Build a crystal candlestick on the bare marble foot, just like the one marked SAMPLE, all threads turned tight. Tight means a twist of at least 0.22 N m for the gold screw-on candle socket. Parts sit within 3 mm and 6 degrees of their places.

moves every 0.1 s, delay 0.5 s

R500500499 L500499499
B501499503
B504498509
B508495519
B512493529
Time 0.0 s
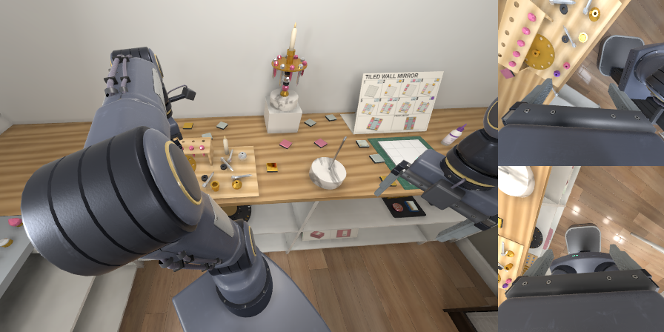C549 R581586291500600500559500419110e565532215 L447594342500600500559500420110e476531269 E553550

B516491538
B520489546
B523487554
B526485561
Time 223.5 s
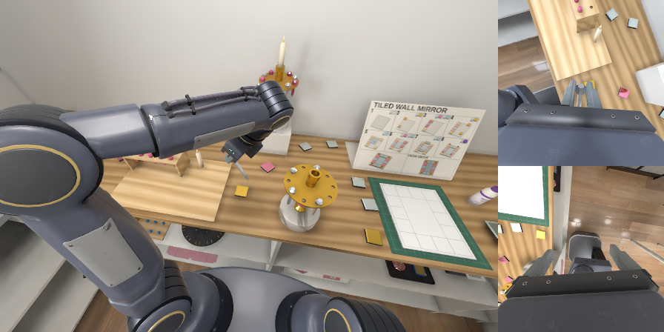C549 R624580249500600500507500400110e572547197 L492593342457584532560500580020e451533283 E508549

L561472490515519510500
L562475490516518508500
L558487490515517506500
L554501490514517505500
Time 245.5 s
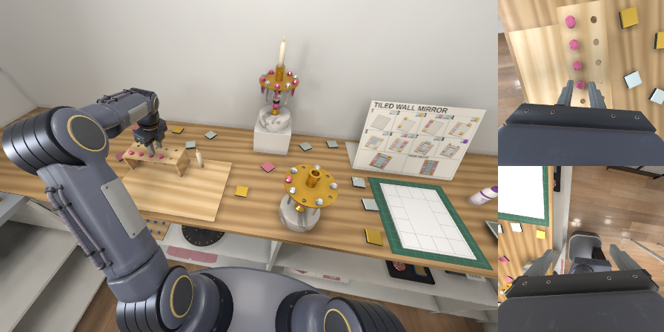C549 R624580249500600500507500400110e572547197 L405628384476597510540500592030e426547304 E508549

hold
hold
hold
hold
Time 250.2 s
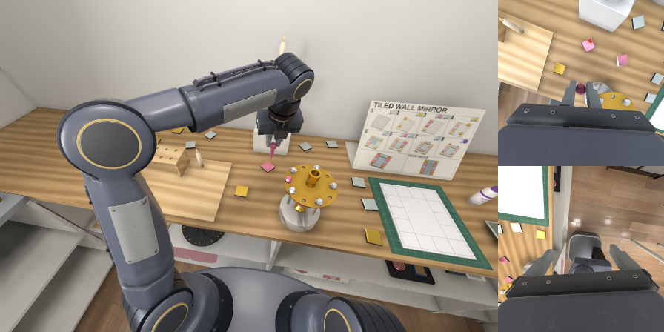C549 R624580249500600500507500400110e572547197 L528592352499597525600500500020e458539298 E508549

L502509499e501503505
Le499502504
hold
hold
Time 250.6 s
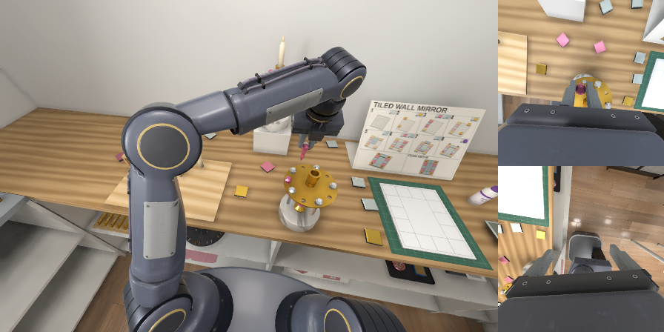C549 R624580249500600500507500400110e572547197 L543591349504597526599500486020e470542301 E508549

hold
hold
hold
hold
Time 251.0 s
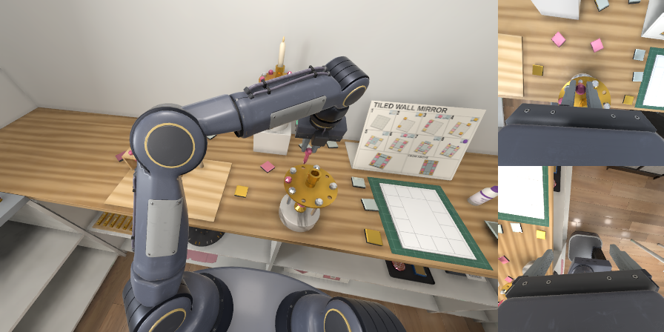C549 R624580249500600500507500400110e572547197 L544594348504597525599500485020e471543302 E508549

hold
L498501499
L498503499500500499500
L498505500
L499505500
L499505499
L499505499
L499505499
L499505500
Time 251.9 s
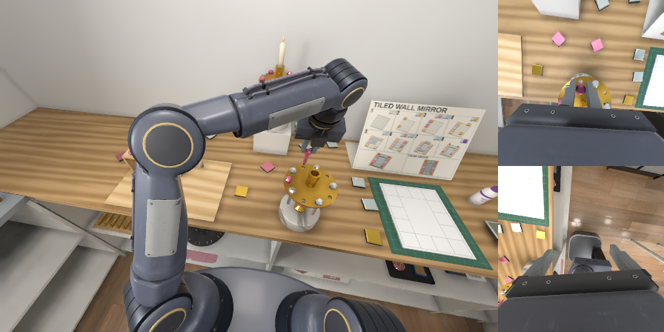C549 R624580249500600500507500400110e572547197 L544595348504597525599499485020e470543302 E508549

L499505500
L498505499
L498503499
hold
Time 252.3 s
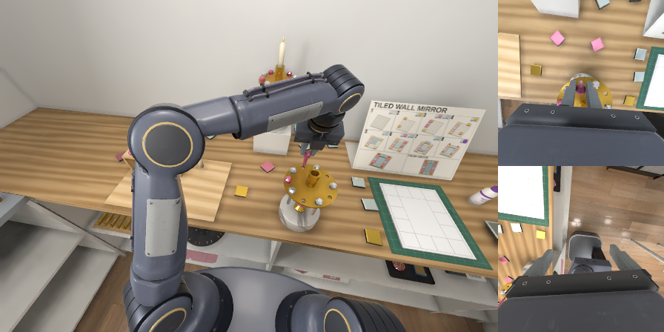C549 R624580249500600500507500400110e572547197 L544598348504597525599499485020e470543302 E508549

hold
L499508499
L499517499
L499521500
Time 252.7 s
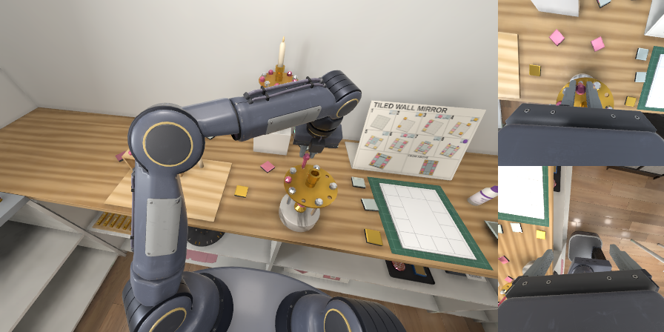C549 R624580249500600500507500400110e572547197 L544600348504597525599499485020e470543303 E508549

L499520500
L499517499
L499510499
L499504499
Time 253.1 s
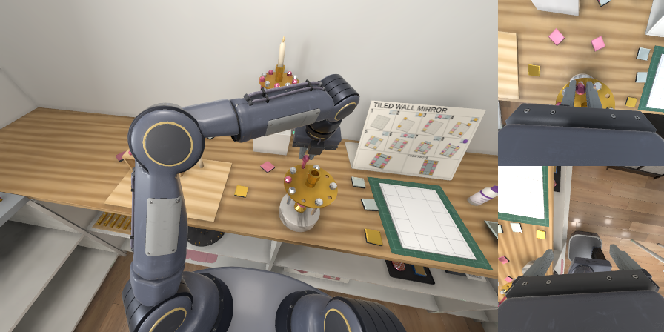C549 R624580249500600500507500400110e572547197 L544604348504597525599499485020e469543303 E508549

hold
hold
L498500499500500500510
hold
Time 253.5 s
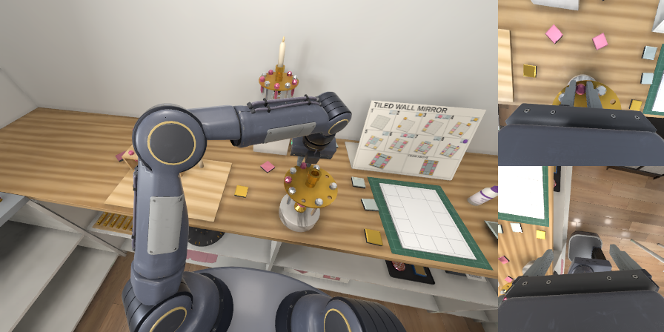C549 R624580249500600500507500400110e572547197 L544611348504597525599499485020e470544304 E508549

hold
L499499500
hold
hold
hold
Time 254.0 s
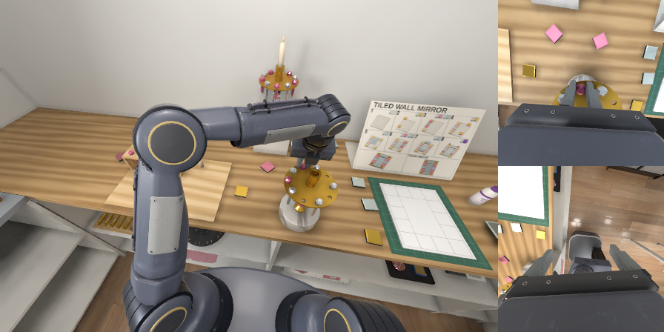C549 R624580249500600500507500400110e572547197 L544611348504597525599500485028e470544304 E508549

L499489499
L496479500500499500500
L487480502500496500500
L475488505499493500500
L458498509498488500500
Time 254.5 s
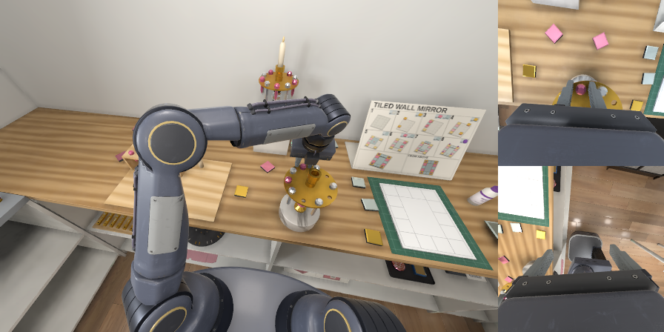C549 R624580249500600500507500400110e572547197 L544611348504597525599500485030e470544304 E508549

L444506513497484500500
L437509514497482500500
L434510515497481500500e464496493
L432511515497480499500
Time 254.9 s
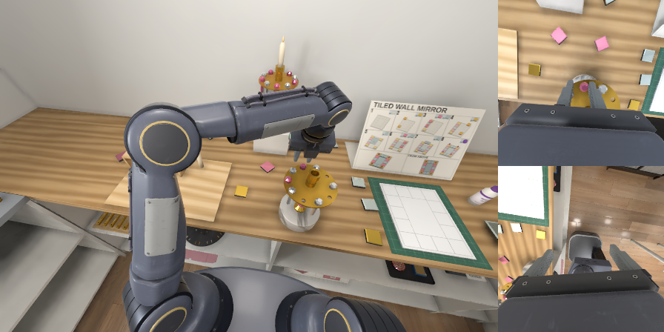C549 R624580249500600500507500400110e572547197 L539604350503597525600499491030e466542302 E508549

L435511515497480499500
L433511515496480499500
L434510515496481499500
L436510514497481499500
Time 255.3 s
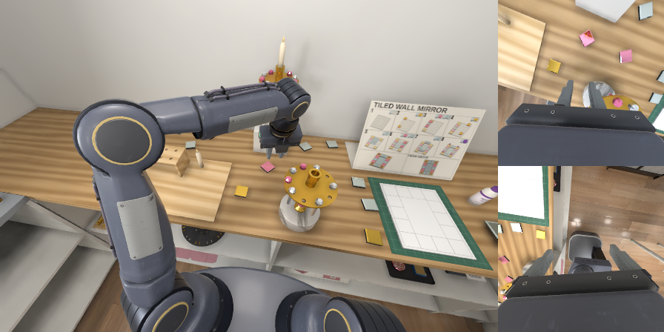C549 R624580249500600500507500400110e572547197 L513608356497598521599499517030e451539299 E508549

L435511514498480499500
L434511515498480499500
L435511515497481498500
L436510515498481498500
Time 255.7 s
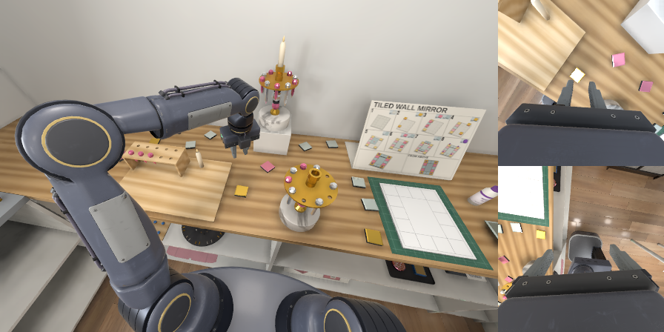C549 R624580249500600500507500400110e572547197 L485613363494599514589499545030e440538295 E508549

L436510515498481498500
L436511515498481498500
L436511515498481497500
L435511515499480497500
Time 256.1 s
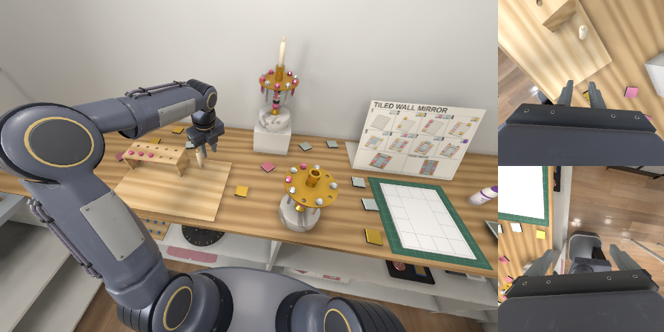C549 R624580249500600500507500400110e572547197 L457618370493599508572499570030e433539295 E508549

L435511515499480498500e483519520
L438510515499481498500
L445509513500483498500
L459507510500488498500
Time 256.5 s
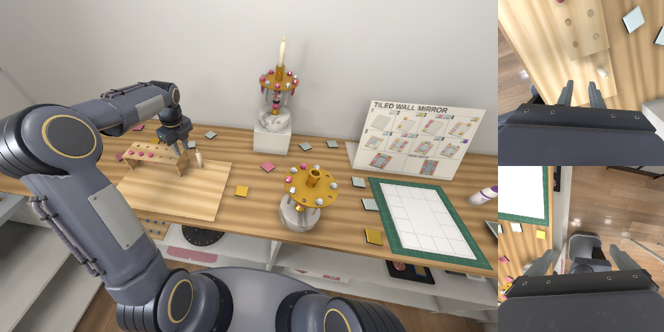C549 R624580249500600500507500400110e572547197 L429622377495600503549500587030e428543299 E508549

L472504506500492499500
L486502503500496500500
L496500500
hold
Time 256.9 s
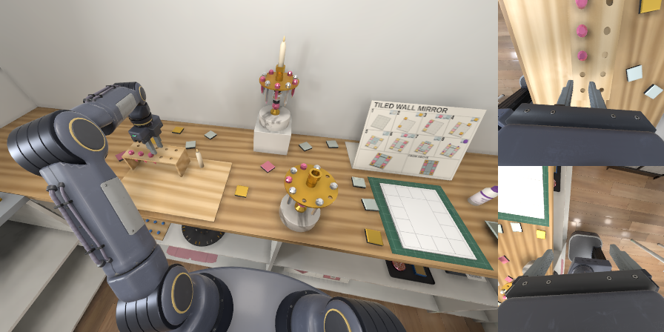C549 R624580249500600500507500400110e573547197 L403627383499600500522500597030e421552308 E508549

hold
hold
hold
L501499499
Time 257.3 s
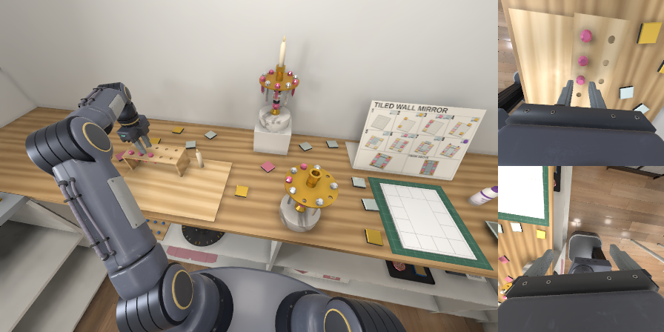C549 R624580249500600500507500400110e573547197 L395629385500600500515500599030e419557312 E508549

L502499499
hold
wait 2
L500508499
L501517499500499500500
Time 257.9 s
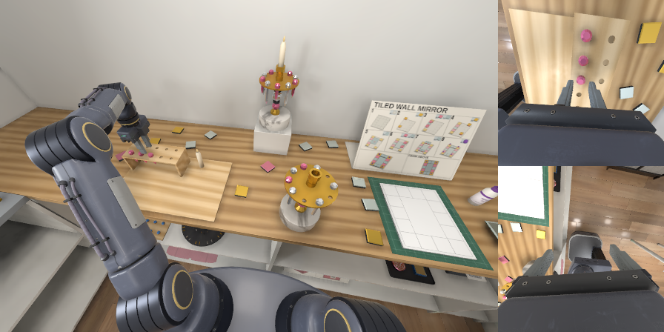C549 R624580249500600500507500400110e573547197 L396628385500600500515500599030e419556312 E508549

L501521499
L500518499
L500510499
hold
hold
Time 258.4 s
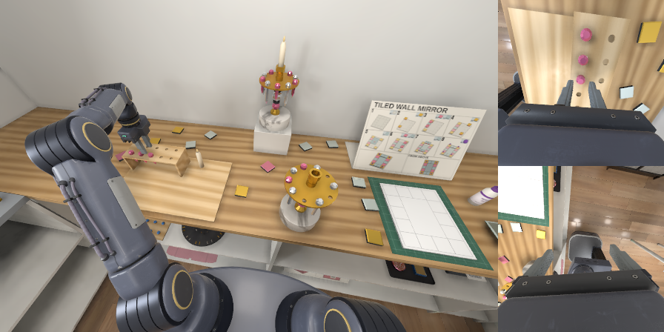C549 R624580249500600500507500400110e573547197 L396631385500600500515500599030e419557312 E508549

hold
L500499499500500500486
hold
hold
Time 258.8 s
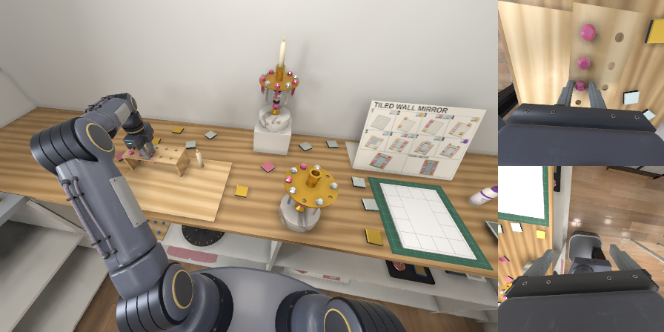C549 R624580249500600500507500400110e573547197 L396637385500600500514500599030e419558313 E508549

hold
hold
hold
L500499499501500500494
hold
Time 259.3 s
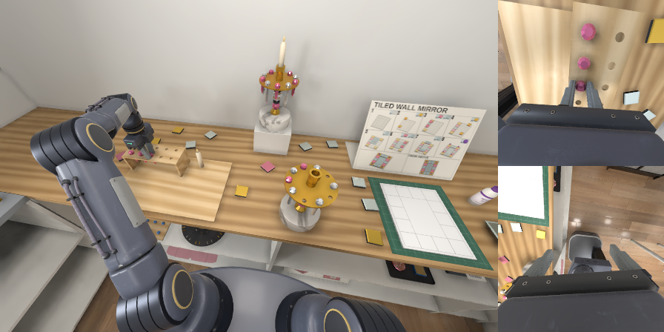C549 R624580249500600500507500400110e573547197 L396637385500600500514500599020e419558313 E508549

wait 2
L499489499
L499476499
L500465499
L503461498500501500500
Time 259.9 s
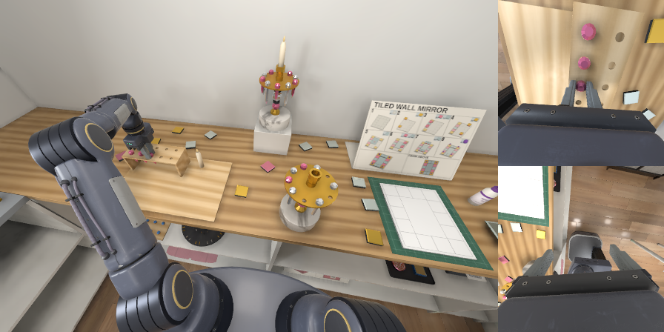C549 R624580249500600500507500400110e573547197 L396637385500600501514500599020e419558313 E508549

L511467494499504500500
L521477489499507500500
L537483481500511500500
L551486475500516500500
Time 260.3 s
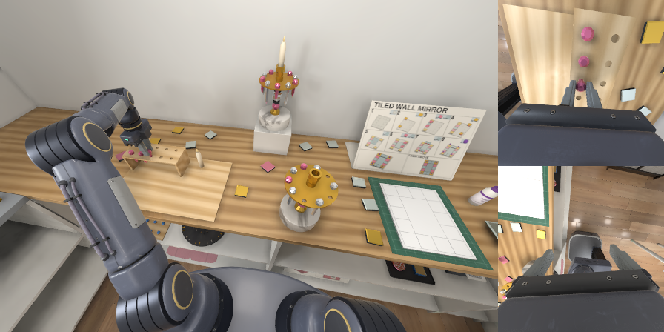C549 R624580249500600500507500400110e573547197 L396628385500600501514499599020e419556311 E508549

L557487472500518500500
L559487471500518499500
L559487470500518499500
L558487471499519500500
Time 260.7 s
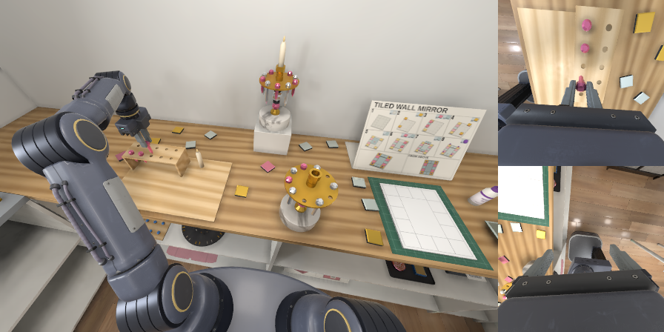C549 R624580249500600500507500400110e573547197 L405617380500600500524500597020e423549304 E508549

L559487471499519500500
L560487471500519499500
L559487471500518499500
L558487471499518499500
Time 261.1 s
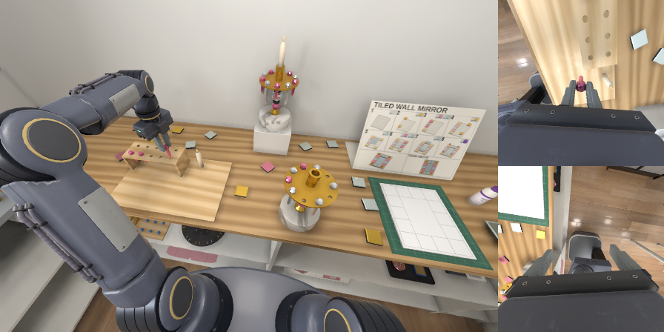C549 R624580249500600500507500400110e572547197 L431612368500600501550499587020e427540291 E508549

L559487471499519500500
L559487472500518500500
L559488471500518499500
L559487471500519499500
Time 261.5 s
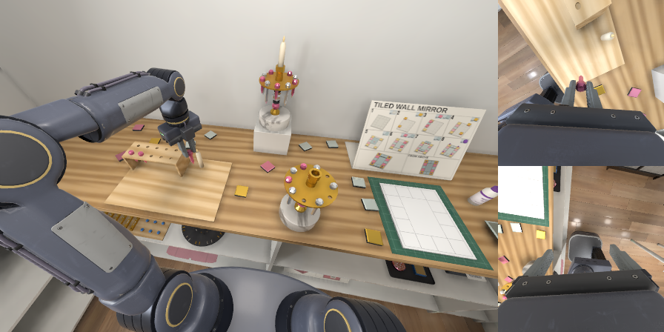C549 R624580249500600500507500400110e572547197 L456606356500600501572499569020e429536283 E508549

L558487471499519499500e515501514
L558487472499518499500e519502518
L559488472500519500500
L560487471500519500500
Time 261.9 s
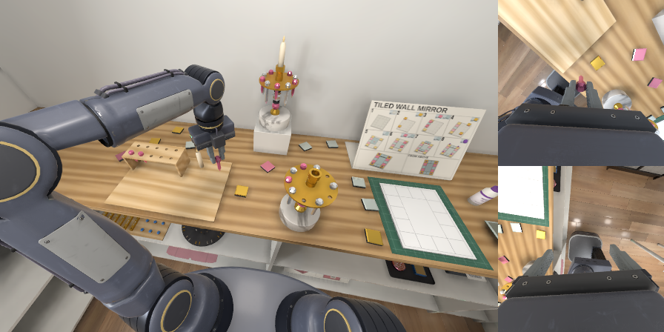C549 R624580249500600500507500400110e572547197 L482601343500600501589499546020e433535282 E508549

L559488471500518499500
L556489472500518499500
L547491476500516499500
L537496481500512499500
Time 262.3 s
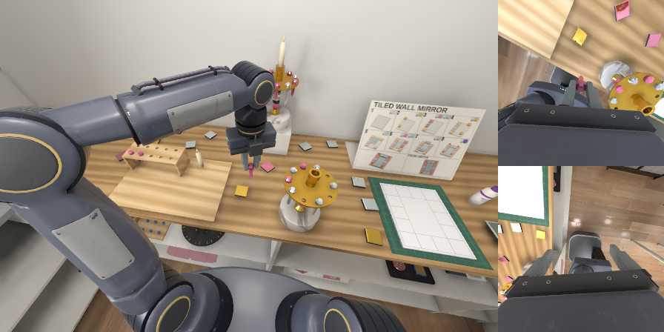C549 R624580249500600500507500400110e572547197 L508595331500600501598500519020e442535289 E508549

L522505488500507499500
L510512495500503500500
L502509498
L499503499500501499500
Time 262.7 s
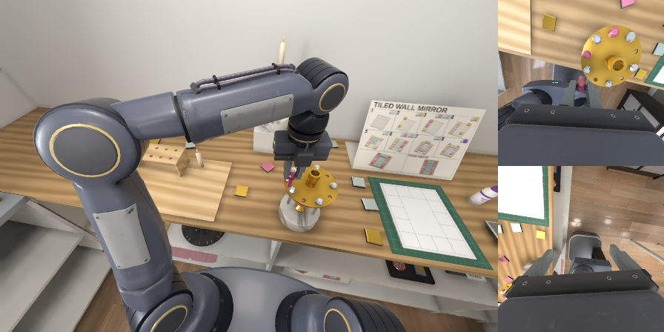C549 R624580249500600500507500400110e572547197 L534590318501600500600499490020e457537295 E508549

hold
L499499500500500500500
hold
hold
